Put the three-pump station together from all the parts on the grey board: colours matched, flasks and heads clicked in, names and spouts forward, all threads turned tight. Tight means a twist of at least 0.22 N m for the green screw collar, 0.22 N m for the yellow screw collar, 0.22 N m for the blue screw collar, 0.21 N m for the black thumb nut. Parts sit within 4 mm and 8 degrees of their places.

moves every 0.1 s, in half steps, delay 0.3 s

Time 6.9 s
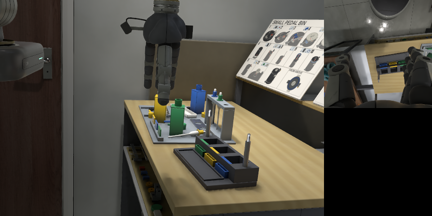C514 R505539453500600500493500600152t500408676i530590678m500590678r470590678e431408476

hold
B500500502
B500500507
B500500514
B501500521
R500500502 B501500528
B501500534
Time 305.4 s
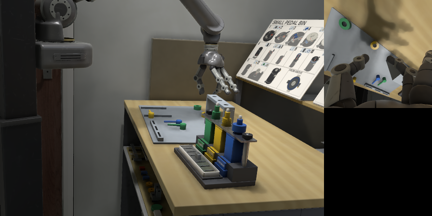C514 R558576626503600496573494431049t500463676i530624657m500535678r470624657e485450592

R500510498
hold
hold
hold
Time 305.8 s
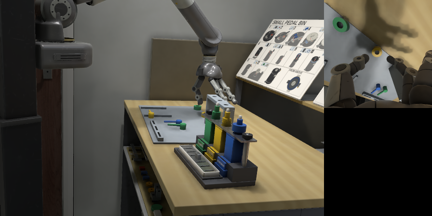C514 R558584628504600496574494433049t500463676i530624657m500535678r470624657e487454593

R500514498
R500530498
R500540500
R500542500
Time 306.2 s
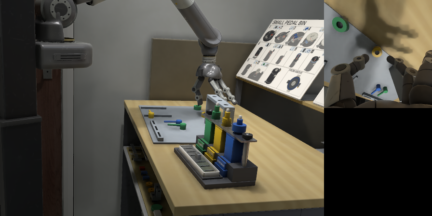C514 R558585628505600497573494432049t500463676i530624657m500535678r470624657e487454593

R498534500
R500522500
R500512500
R500506500
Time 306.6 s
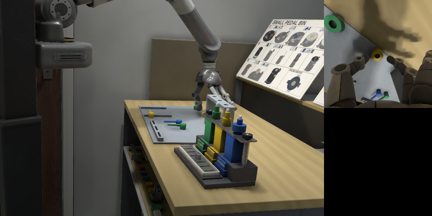C514 R557594627504600496573495432049t500463676i530624657m500535678r470624657e489460595

R500502500
hold
hold
Rt500505500m500495500
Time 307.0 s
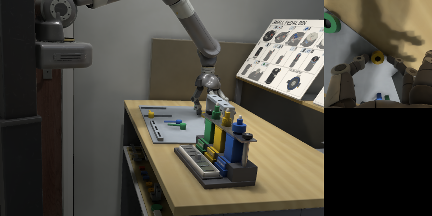C514 R557596628504600497573495432049t500463676i530624657m500535678r470624657e490461595

hold
Rt500505500m500495500
Rt500505500m500495500
Rt500501500m500499500
Rt500504499i500499501m500494499r500499501
Rt500507498i500495504m500489497r500495504
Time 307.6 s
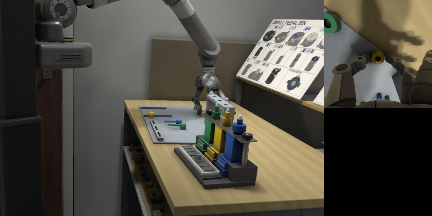C514 R557596627504600497573495432040t500467676i530624657m500530678r470624657e490461595

Rt500510498i500491507m500485496r500491507
Rt500509498r500492506
Rt500510498i500492506m500487496r500492506
Ri500492505r500492505
Ri500492505r500492505
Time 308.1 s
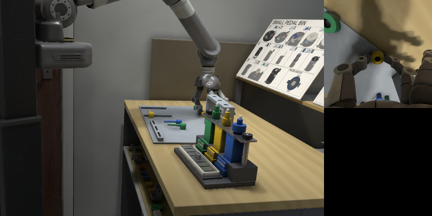C514 R557596627504600497573494432031t500470675i530618663m500525677r470618663e490461595

Rt500508498i500492505m500489497r500492505
Rt500507498i500492505m500490497r500492505
Ri500492505m500491497r500492505
R500488500t500506499i500491504m500492498r500492504
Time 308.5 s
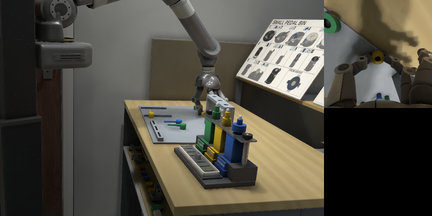C514 R557596627504600497573494432031t500471676i530608669m500525677r470608669e490461595

R500470500t500505499i500494503m500493498
R500442498i500495502
R499412496i500499501r500498501
R500390492i500501500m500494498r500501500
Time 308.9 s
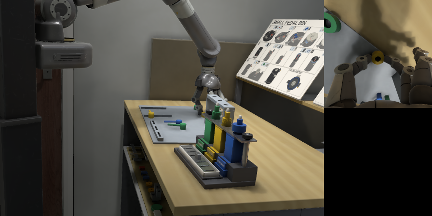C514 R558594628505600497573494432032t500471676i530598675m500526678r470598675e489459594

R499382486t500504499i500503499r500502499e473430469
R499382476i500503498r500503498
R500384463m500493498
R500392445t500505498i500500499m500492498r500501500
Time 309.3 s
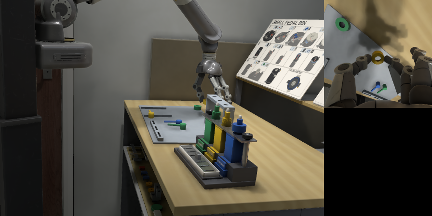C514 R557574626505600497573494432032t500471676i530597676m500526678r470597675e483444590

R498406427t500506498i500498501r500498501
R498430408i500497501m500491498r500496502
R498458390t500507498i500497502m500490497
R498482380m500489497
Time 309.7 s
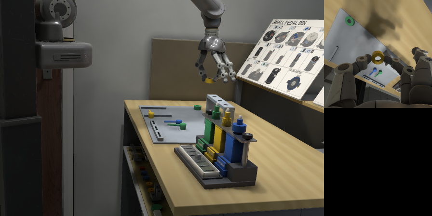C514 R557550617505600497573494432032t500471676i530598674m500526678r470600674e475430580

R498496378r500498501
R498500378498502502500m500490497
R498502378
R498502378
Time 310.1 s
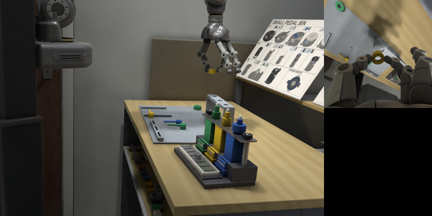C514 R557542592505600497573494432032t500471675i530596676m500526678r470596676e472422568

R496502378t500506499m500491498
R496500378500502500500
R496502378
R498502378t500505499m500492498
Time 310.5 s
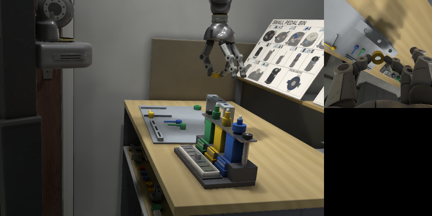C514 R556542565504600497573495432032t500471675i530595676m500526678r470595676e471419558

R498502378t500503499i500503498m500494498r500503498
R498500380498502500500t500502499i500507496m500496499r500507496e504504446
R498500380i500511495m500497499r500511494e504508446
R498504378i500511494r500512494e507512449
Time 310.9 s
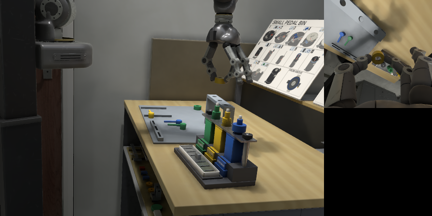C514 R555542538504600497573495431032t500471676i530595676m500526678r470595676e471418547

R496508378t500503499i500508495m500495498r500509495e512514450
R498514386t500505499i500502498m500492498r500503499
R497524402t500506498i500496503m500490497r500495503
R499530431t500507498i500492504m500489497r500493504
